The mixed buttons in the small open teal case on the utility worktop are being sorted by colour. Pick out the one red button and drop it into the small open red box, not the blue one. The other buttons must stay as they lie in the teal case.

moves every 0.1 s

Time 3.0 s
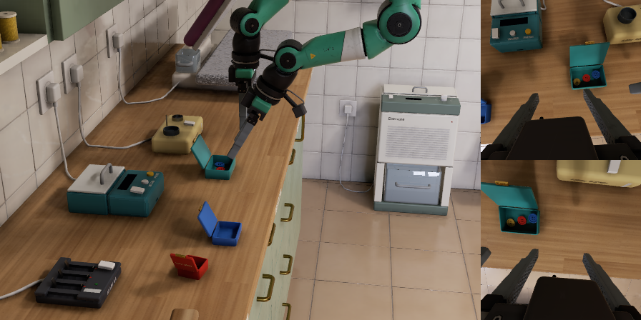C523 R499659679500600500517500599080e538555697 L491658636453588508517500599080e576581621

hold
B500499503
B500496511
B500492522
B501488533
B501484544
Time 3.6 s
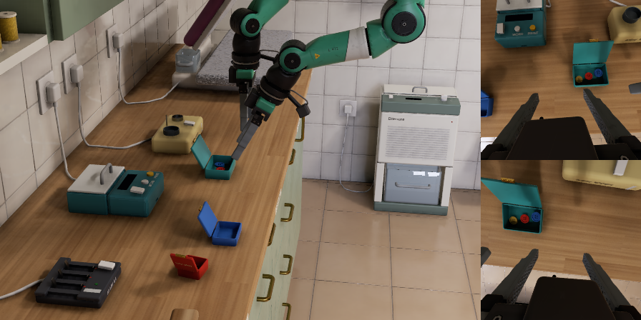C523 R499659677500600500512500599080e537555697 L493658634452588506512500599080e579581623

B502480554
B502476563
B502474571
B502472577
B503470581
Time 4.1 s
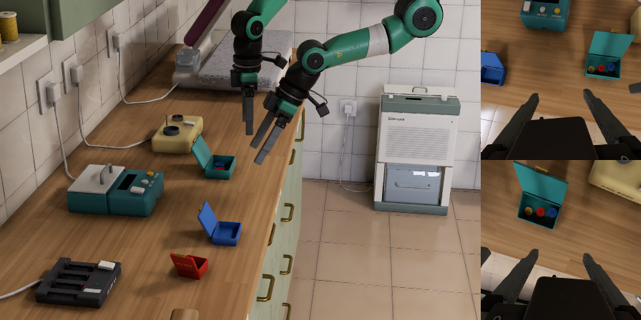C523 R500659670500600500489500599080e533555698 L504658626452588495490500599080e590581636

B504469584
B504469586
B503469586
B503469584
B503471580
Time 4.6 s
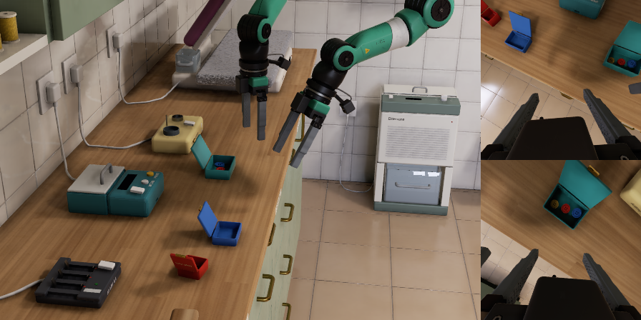C523 R503659662500600500461500592080e527555698 L521658621456588481461500592080e600581655

B503473575
B502475568
B502477561
B502481552
B501485542
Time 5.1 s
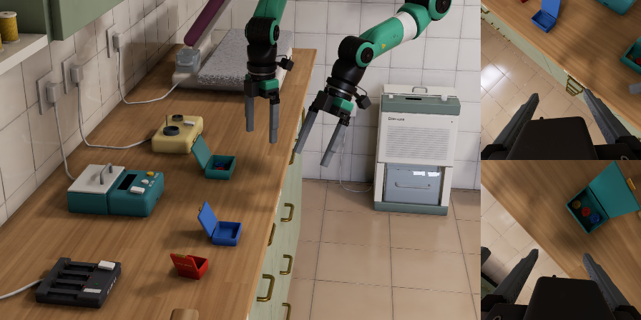C523 R508659656500600500440500580080e522555697 L534658621461588471441500580080e603581672

B500489531
B500493520
hold
hold
hold
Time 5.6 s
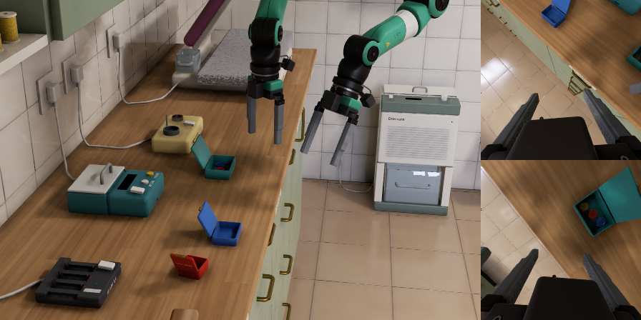C523 R509659654500600500435500576080e521555696 L538658621463588469435500576080e603581676

hold
hold
R493500491494496498460e496509510
R486500482487492497460e492516519
R479500479482488496460e488523527
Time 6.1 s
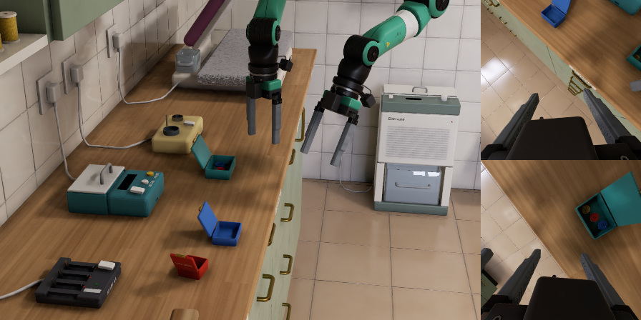C523 R509659653501600498434502575072e520557698 L538658621463588469436500576080e603581676

R477500481480487496463
R477499487481487497500
R478498492481488498500
R480498498482488500500
R481499503482489501500
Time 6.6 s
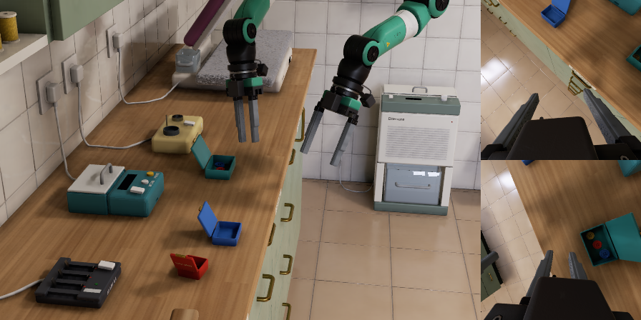C523 R499659647508595471422525558028e516565710 L537658621463588469436500577080e603581676

R483499507482489502500
R484499510483490503500
R486499512483490504500
R488499514483491505500
R489499515484491506500
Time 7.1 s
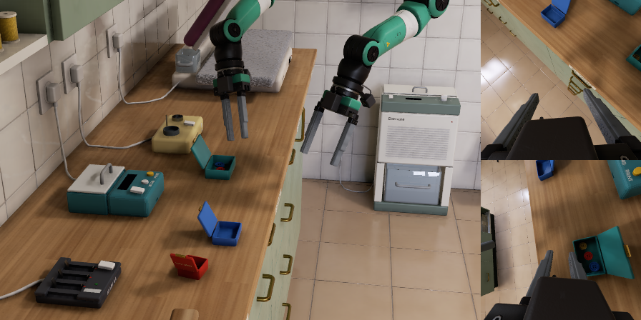C523 R493658651511588453415532541028e516572723 L537658621463588469436500577080e603581676

R491499517484492507500
R492498518485493508500
R493498519485494509500
R493498519486495510500
R493498518486496511500
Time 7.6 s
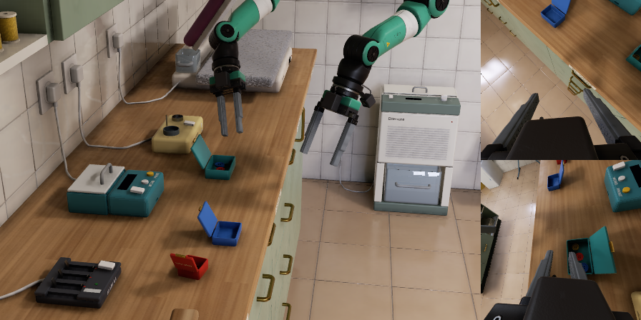C523 R490658657508577436408531525028e520577735 L537658621463588469436500577080e603581676

R493497518487497513500
R494497518488497514500
R494497519490498516500
R493497519491499516500
R492498519492500518500
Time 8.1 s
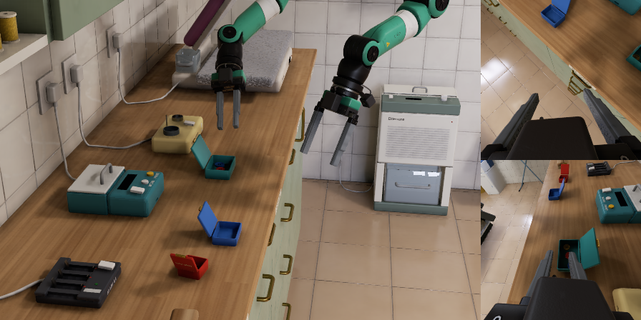C523 R487657665497565424403515517028e527580743 L537658621463588469436500576080e603581676

R492498517493500517500
R494499513496501513500
R496499508498501508500
hold
hold
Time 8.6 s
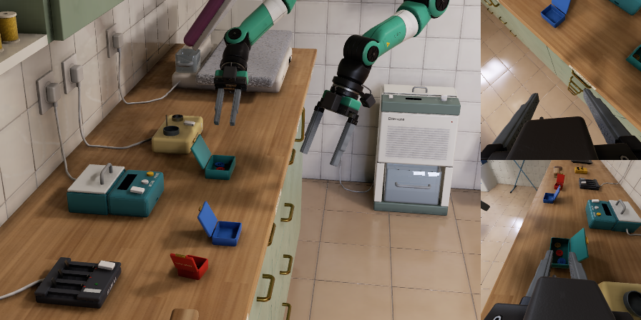C523 R485656670486559420401500517028e531581747 L538658621463588469436500576080e603581676

hold
R500500499
L500501500
R500499499e502504502 L500504500e500504500
Re506509504 L500508500e500508500
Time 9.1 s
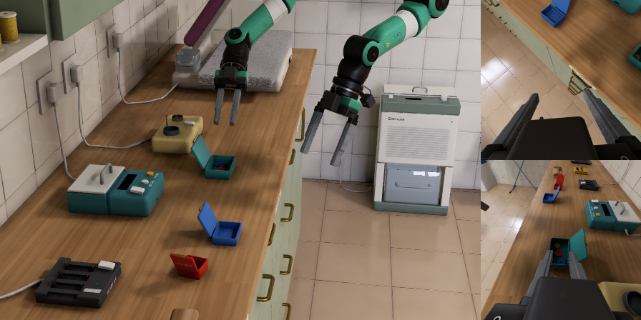C523 R485656670486559420402500517028e531581747 L537659621463588469436500576080e603581676

Re509515507 L500513500e500514500
Re511520508 L500518500e500519500
Re512523509 L500521500e500522500
Re513526509 L500524500e500525500
Re512527509 L500526500e500527500
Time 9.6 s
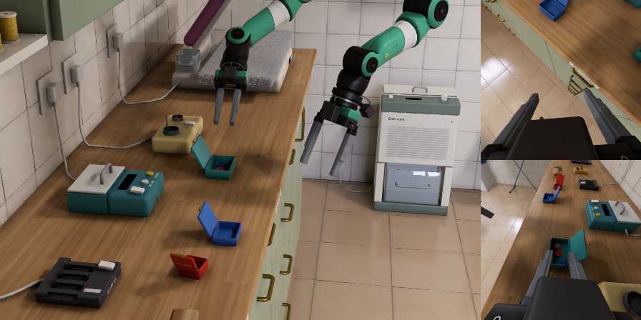C523 R485656670486559421402500517028e536588750 L537666621463588469436500576080e603588676

Re511527508 L500527500e500527500
Re510526507 L500526500e500526500
R500500500e508524505 L500523500e500524500
Re506521504 L500520500e500521500
Re504517503 L500516500e500517500
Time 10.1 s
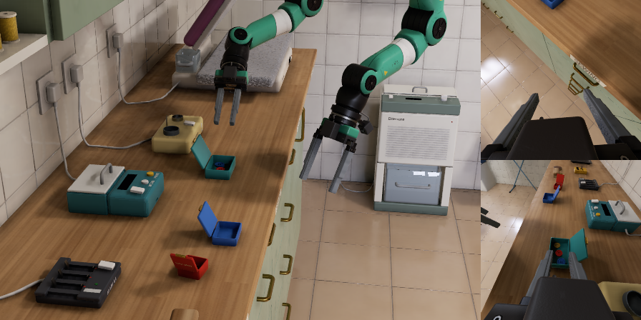C523 R485656670486559421402500517028e540598753 L537675621463588469436500576080e603598676

L500512500e500512500
hold
hold
hold
R500502497
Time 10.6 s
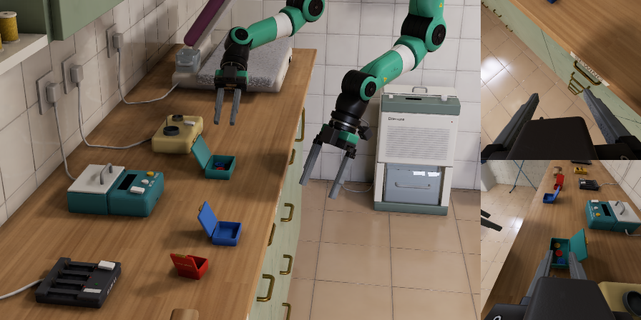C523 R485656670486559420402500517028e540601753 L537678621463588469436500576080e603601676

R498507484502499499500
R496514468504499499500 L500500500
R494524458506500499500
R494531457507500499500
R496532467507500499500
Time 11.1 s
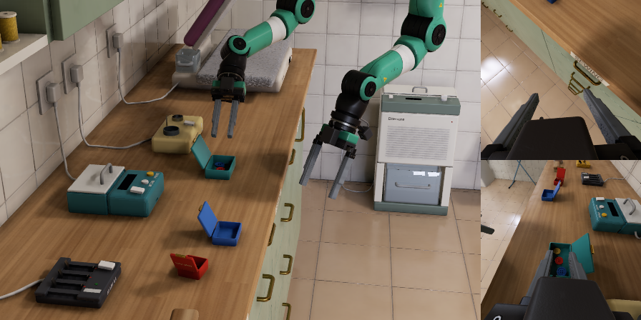C523 R483662659487563423401500517028e532601746 L537678621463588469436500576080e603601676

R498527479
R499518490504500500500
hold
hold
hold
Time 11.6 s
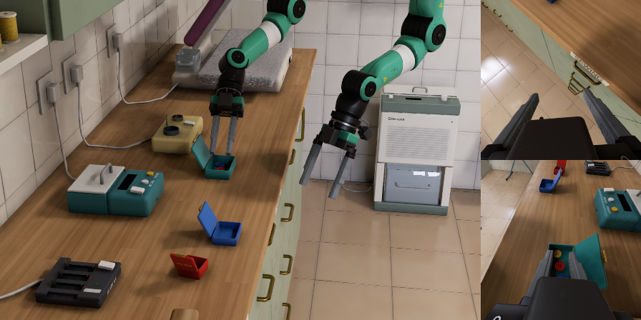C523 R483669654487567427401500517028e526599739 L537678621463588469436500576080e603601676

hold
R500508500
R499515500
R499521499
R499522499
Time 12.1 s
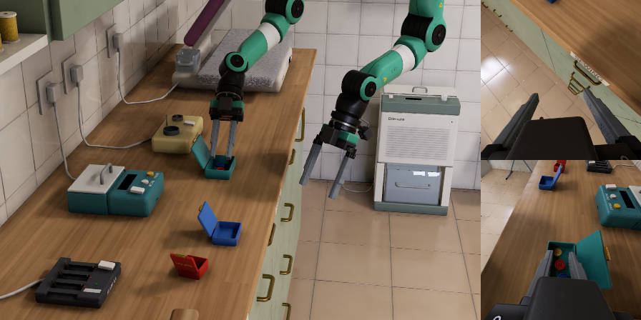C523 R483673654487567427401500517028e525599738 L537678621463588469436500576080e603601676

R500520500
R500517501
R500511501
R500507501
hold
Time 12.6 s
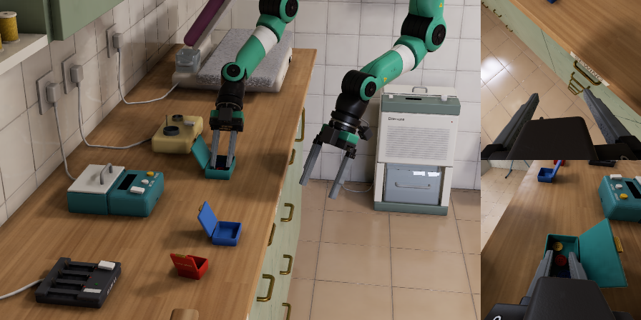C523 R482679654487567427401500517028e521597733 L537678621463588469436500576080e603601676

R500502500
hold
R500500500500500500488
R500500500
hold
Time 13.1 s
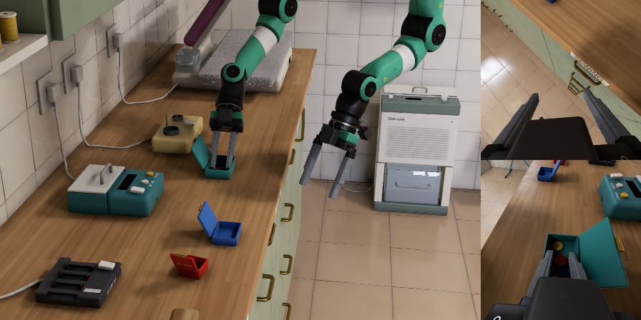C523 R482679654487567427401500517022e521597733 L537678621463588469436500576080e603601676

hold
hold
hold
R500495500500500499492
R500489500
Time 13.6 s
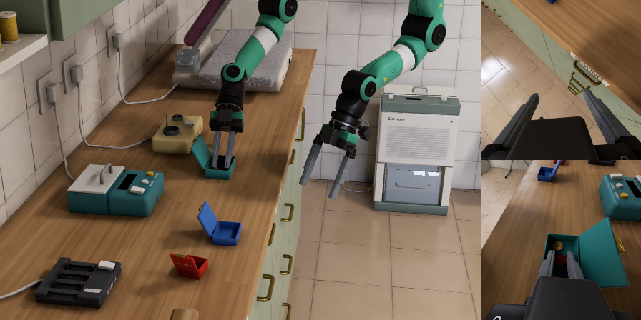C523 R483679654487567427401500517021e521597733 L537678621463588469436500576080e603601676

R500479500500502500500
R500473500500505500500
R500471500500510500500
R500472501500514500500
R500474501500517500500
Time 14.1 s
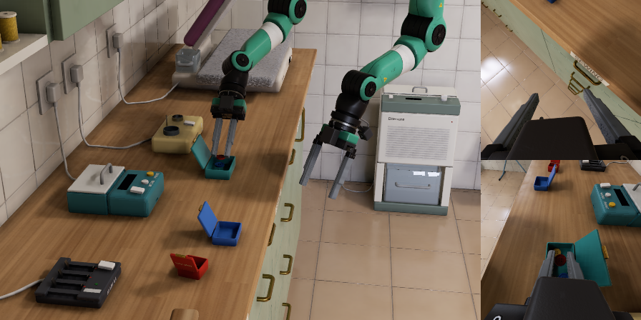C523 R482671654483567428403500523021e528600740 L537678621463588469436500576080e603601676

R500475501499518500500
R500476501499519500500
R500476501499519500500
R501477502499519500500
R501478503499518500500
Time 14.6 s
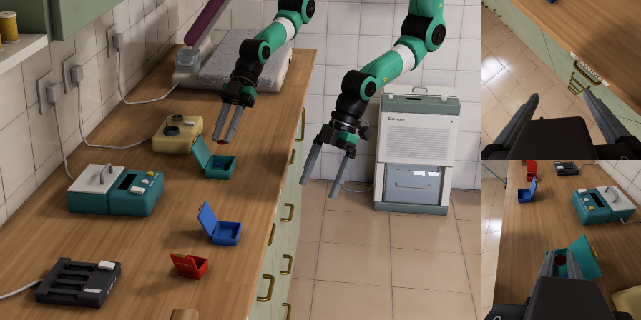C523 R483660654465567435412500547021e534601745 L537678621463588469436500576080e603601676

R501484502499513500500
hold
R500497501500503500500
hold
R500500500
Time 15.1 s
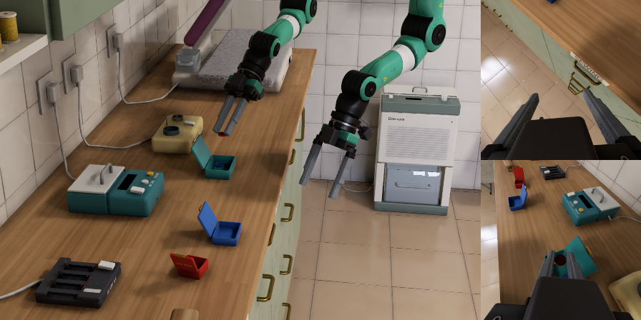C523 R483656655458567439418500557021e535601746 L537678621463588469436500576080e603601676

hold
B502502500
B507506501
B515512502
B523520504
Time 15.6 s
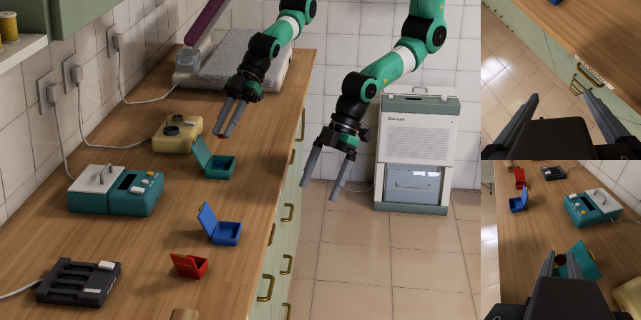C523 R483656650458567439418500557021e534601743 L537679616463588469435500576080e603601673

B531527505
B537533506
B543537507
B548541508
B552545509
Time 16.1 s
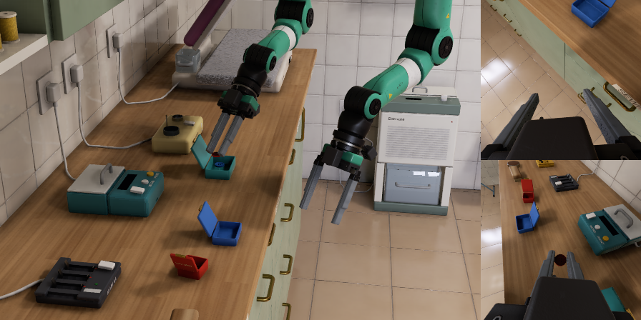C523 R480656621459567438416500555021e530601717 L535678588464588468433500575080e600601649

B554547509
R500500500500500500504 B555548509
B555548509
B554547509
B552545508
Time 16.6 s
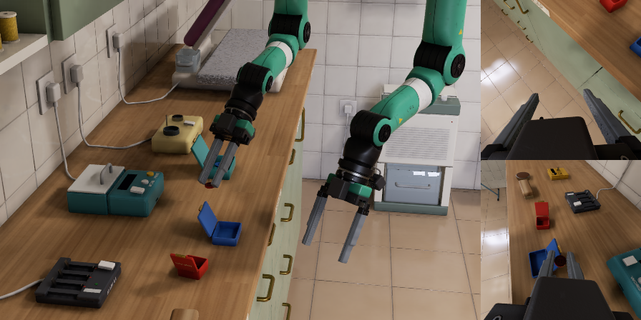C523 R478656585461567437415500552021e524601680 L534678554465588467431500573080e597601614

B548541508
B543537507
B537532506
B531527505
B523520504
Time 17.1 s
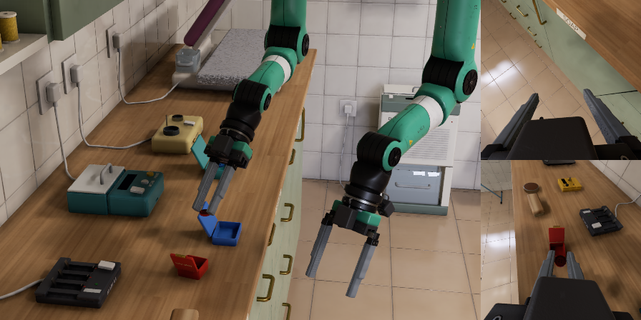C523 R476656554463567436414500550021e521601651 L533678524466588466430500571080e595601587

B515513503
B507506501
hold
hold
hold
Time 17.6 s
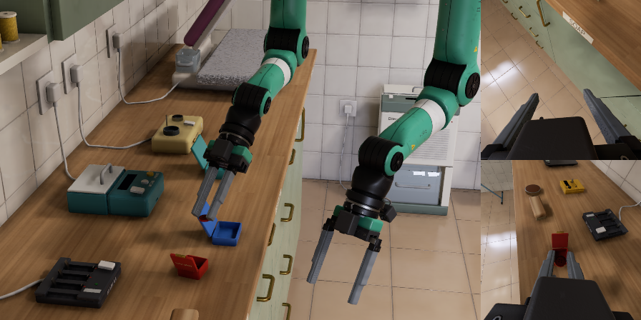C523 R476656551463567436413500550021e520601646 L534678521466588466429500571080e594601582

hold
hold
R493507489
R487516480
R484527475
R486535479
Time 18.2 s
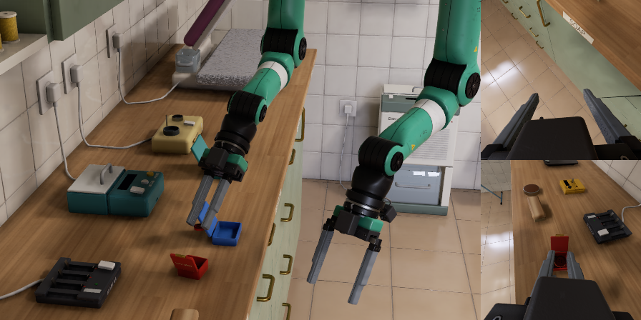C523 R473660546463567435413500550021e518600640 L534678521466588466429500571080e594601582

R491538487
R495535493
R498527497
R500519499
hold
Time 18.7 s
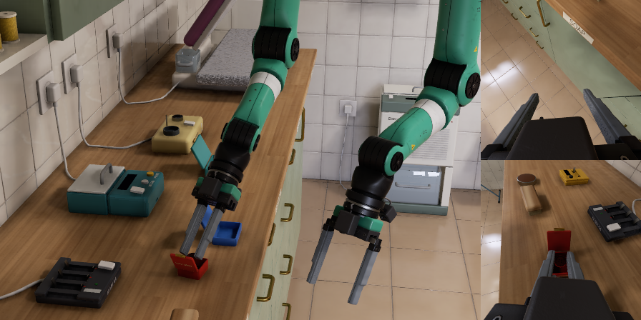C523 R471672542463567435413500550021e513597629 L534678521466588466429500571080e594601582

hold
hold
R500501500
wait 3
R500500500500500500510
R500500500500500500508
hold
hold
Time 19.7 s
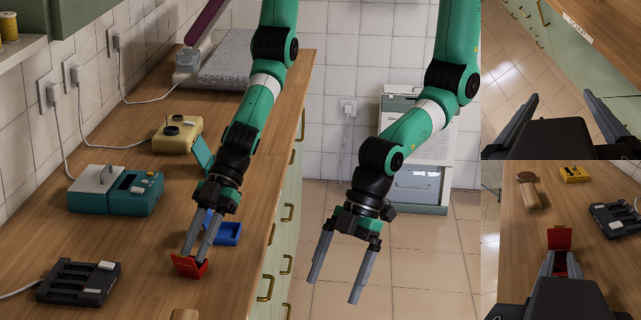C523 R471674542463567435413500550021e513597628 L534678521466588466429500571080e594601582

hold
hold
hold
hold
R500494501
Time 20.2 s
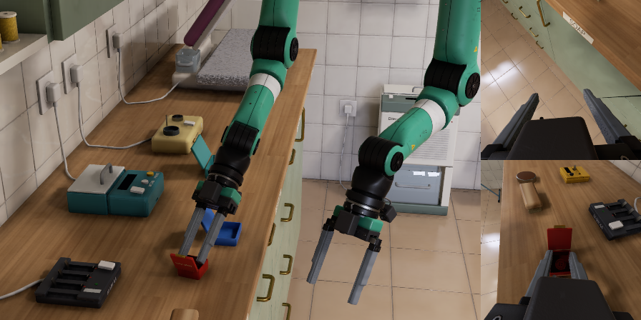C523 R471674542463567435413500550029e513597628 L534678521466588466429500571080e594601582

R500484501
R502470504499500501540
R505455509498500501540
R511448518498500502540
R517448529497500502537
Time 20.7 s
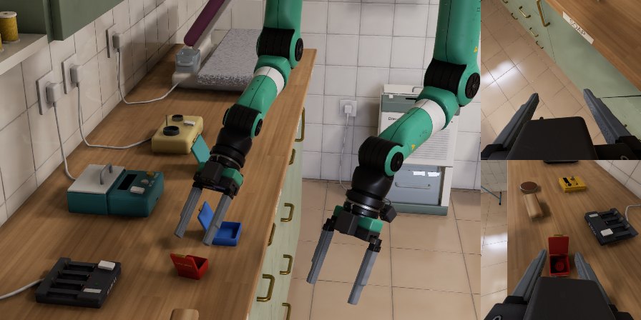C523 R472662545462566435414500550057e517600638 L534678521466588466429500571080e594601582

R521457535
R522470537497500501500
R517482530
R510492519
hold
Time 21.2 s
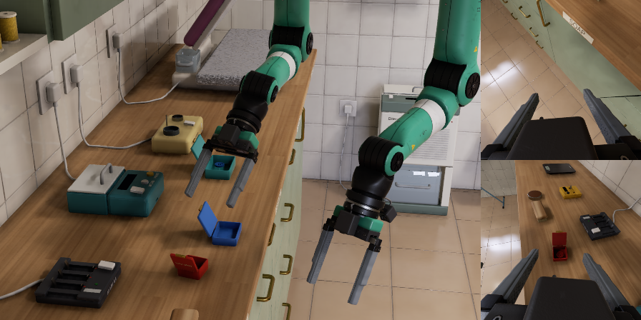C523 R479651556461564433413500550080e524601655 L534678521466588466429500571080e594601582

R501499502
hold
hold
hold
R500500500
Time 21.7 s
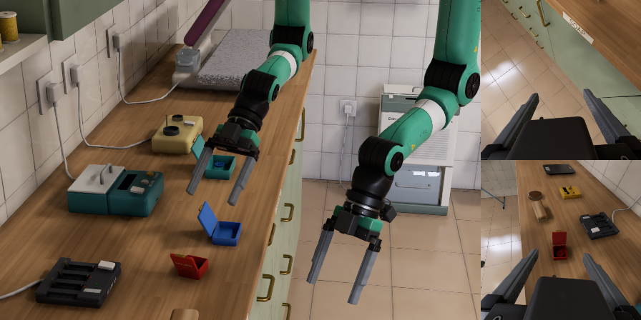C523 R480650557461563433413500550080e524601656 L534678521466588466429500571080e594601582

hold
hold
hold
hold
hold
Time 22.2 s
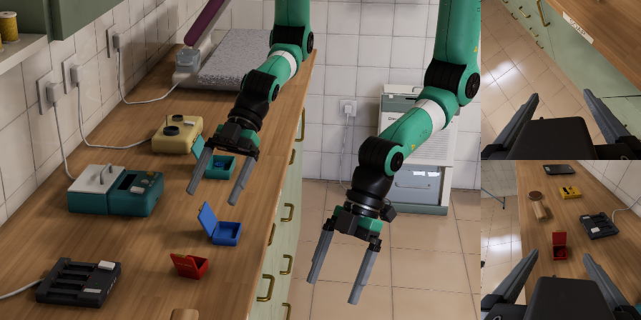C523 R480650557461563433413500550080e524601656 L534678521466588466429500571080e594601582

done
